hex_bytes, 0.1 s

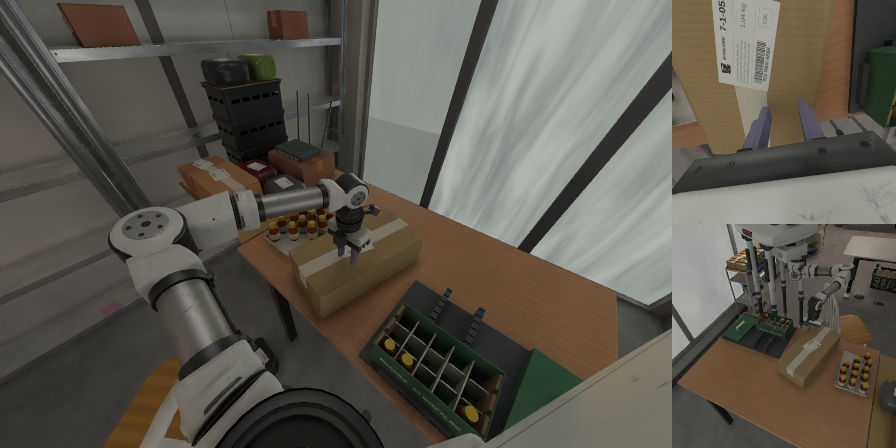R 33 503 430, 0 100 -1, 73 -1 -68, 37. Base. Head -21 41. Camera 667, 0 66 75, 100 0 0

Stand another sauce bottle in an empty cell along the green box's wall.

8646E2800800800800AA2800800800800800
